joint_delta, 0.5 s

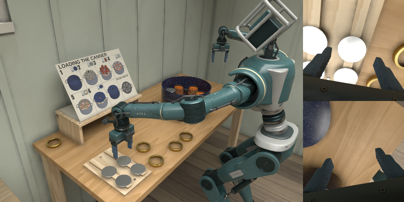R joints 116 69 -103 95 -80 101 -105, 440 -401 250, -1 0 -100, -75 -66 1, 80. L joints 101 82 -116 69 97 -76 -13, 396 620 76, 1 0 -100, 1 -100 0, 79. Torso joints 311. Base. Camera -249 1210 765, 56 -69 -45, -77 -64 1

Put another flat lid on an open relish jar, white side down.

L433484487477532573485500 B500500500
